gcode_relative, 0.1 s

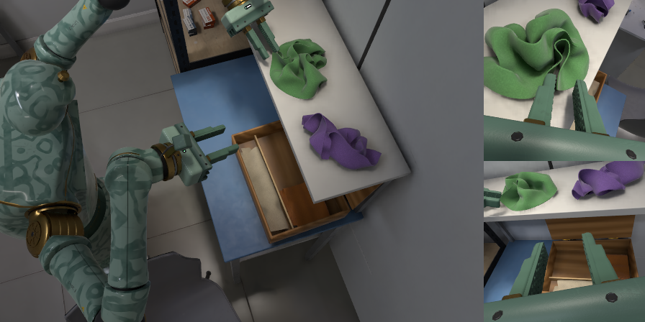R 571 -198 423, 88 29 -38, 31 -95 -1, 41. L 728 20 391, 36 -80 -49, -91 -41 0, 21. Base. Camera 515 -551 1144, 10 38 -92, 97 -25 0

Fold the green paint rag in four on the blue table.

T2 G91 G1 X0.4 Y-3.8 Z-1.7
